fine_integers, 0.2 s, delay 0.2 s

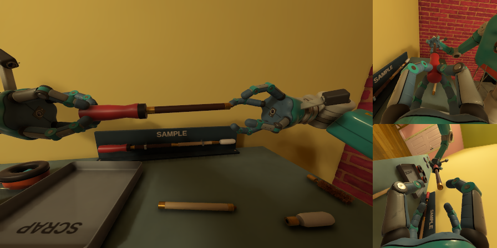R 411 -168 1051, 0 100 0, 92 0 38, 60, tips 0 -37 123, 37 0 123, 0 37 123, -37 0 123. L 411 126 1060, 0 -100 3, -65 2 76, 21, tips 0 14 121, 15 0 121, 0 -20 122, -19 0 122. Base. Camera 169 -14 1092, 96 -14 -24, -15 -99 0
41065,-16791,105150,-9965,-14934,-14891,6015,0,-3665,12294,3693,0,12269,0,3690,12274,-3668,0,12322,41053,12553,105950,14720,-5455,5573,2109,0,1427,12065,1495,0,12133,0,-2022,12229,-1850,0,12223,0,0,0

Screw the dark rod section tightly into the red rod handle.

41082,-14606,106122,-9964,-14937,-14891,3854,0,-2364,12103,2147,0,12030,0,2145,12035,-2153,0,11986,41048,12588,105975,14689,-5456,5614,586,-200,-370,10873,-1693,-1000,9542,-700,2382,8029,2447,-600,7725,0,0,0
